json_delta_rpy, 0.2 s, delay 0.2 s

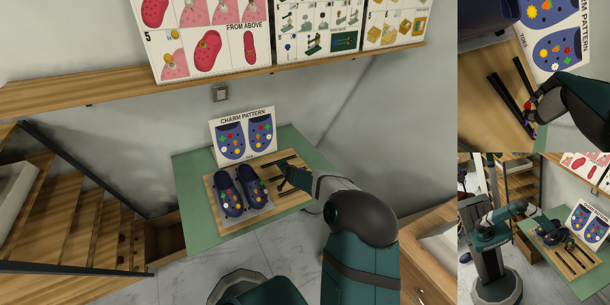R 424 578 893, 49 5 -87, 0 100 5, 11, tips 15 28 124, 15 64 126, 6 44 71. Base. Head 70 50. Camera -33 246 1618, 22 60 -77, 94 -34 0

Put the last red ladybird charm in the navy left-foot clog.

{"arm": {"position": {"x": -28.5, "y": -11.8, "z": 24.3}, "rotation": {"roll": 4.6, "pitch": 0.0, "yaw": -0.3}, "grip": 0.00}}
